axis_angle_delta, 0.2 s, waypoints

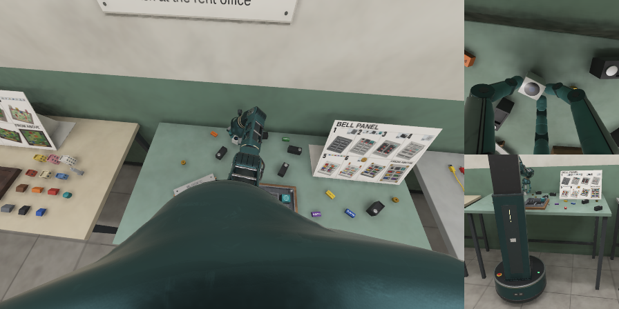R 589 -105 889, 0 0 -100, -60 -80 0, 32, tips 0 -44 153, 12 7 153, -12 7 152. Base. Head -7 62. Camera 94 -8 1664, 47 -5 -88, -12 -99 0

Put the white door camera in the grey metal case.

position: -0.3 0.0 3.3; rotation: -0.11 -0.94 -0.32 1.6; gripper: 1.7; thumb: 0.0 0.5 -0.1; index: -0.2 -0.1 -0.1; middle: 0.2 -0.1 -0.1
base: 0.0 0.0 0.0
